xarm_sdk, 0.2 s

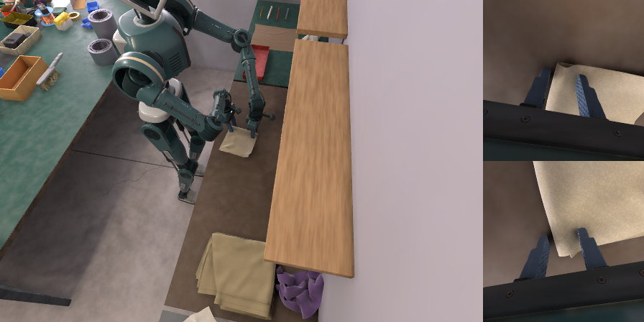R 337 6 796, 28 -11 -95, -17 -98 6, 40. L 458 -15 794, -1 -6 -100, -17 -98 6, 36. Base. Camera 548 -892 1929, -9 52 -85, 98 18 0
right.set_servo_cartesian([337.0, 5.7, 796.1, 176.2, -17.2, -8.9])
right.set_gripper_position(313)
left.set_servo_cartesian([457.5, -15.5, 793.8, 176.4, -0.2, -9.8])
left.set_gripper_position(281)
base.move(0.0, 0.0, 0.0)

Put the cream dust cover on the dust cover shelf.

right.set_servo_cartesian([336.1, 3.4, 795.0, 175.7, -17.1, -8.8])
right.set_gripper_position(254)
left.set_servo_cartesian([457.3, -16.3, 792.8, 176.5, 0.3, -9.9])
left.set_gripper_position(221)
base.move(0.0, -0.1, 0.0)
